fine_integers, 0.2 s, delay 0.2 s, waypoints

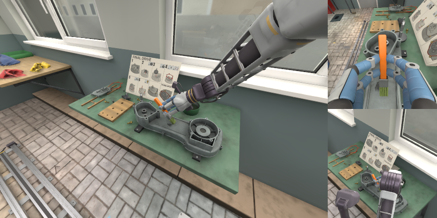R 698 438 137, -9 76 -64, 100 8 -4, 9, tips 19 -11 146, 18 14 146, -18 14 146, -18 -11 145. Base. Head 29 39. Camera 312 231 491, 68 37 -63, 48 -88 0
69809,43775,13653,-16329,-17314,-7156,894,1879,-1074,14554,1842,1420,14598,-1842,1429,14550,-1842,-1065,14484,0,0,0,4975,6824

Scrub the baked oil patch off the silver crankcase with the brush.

69353,44308,13410,-16210,-17190,-7033,0,1875,1894,12676,1842,-2911,11585,-1842,-2757,11711,-1842,2948,11644,2,-5,-2,4968,6825
